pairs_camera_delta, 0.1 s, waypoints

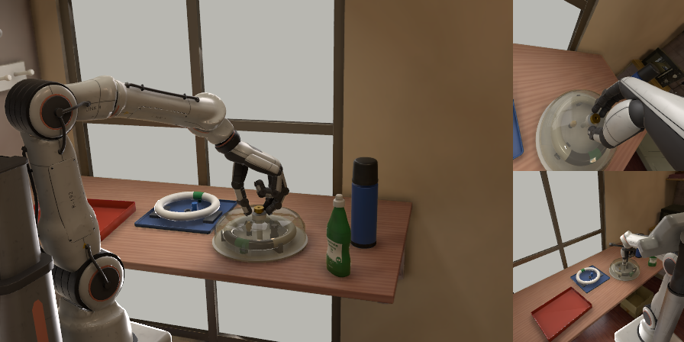R 4 92 1521, 1 95 31, 95 -11 30, 33, tips 21 40 176, 34 94 178, 8 93 178, -14 57 93, -30 55 85. Base. Camera 1433, -3 -95 -31

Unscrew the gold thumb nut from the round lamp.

position x=+2 y=-1 z=-1 rotation rx=-0.1 ry=+24.6 rz=+7.7 grip=+1 thumb thumb_x=-1 thumb_y=+0 thumb_z=+0 index index_x=+0 index_y=+1 index_z=-1 middle middle_x=+0 middle_y=+0 middle_z=+0 ring ring_x=+0 ring_y=+0 ring_z=+0 little little_x=+0 little_y=+0 little_z=+0 | base forward=+0 left=-1 turn_left=+0.0
